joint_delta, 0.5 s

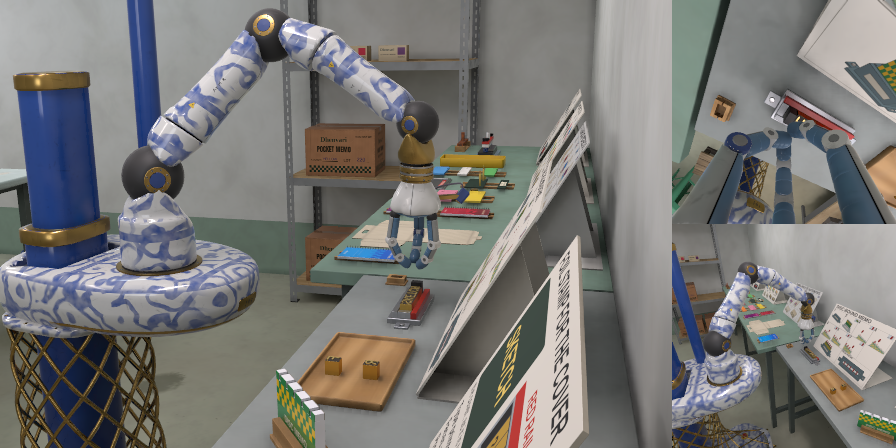R joints -46 38 -40 96 30 58 77, 515 155 80, -3 3 -100, 14 -99 -3, 3, tips 0 1 138, 12 6 147, -12 7 147. Torso joints 525. Base. Camera 945 -1113 467, -41 88 -23, 91 42 -2

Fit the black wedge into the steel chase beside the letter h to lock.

R431383453562427536547569t500454508i527516500m473516500 B500500500
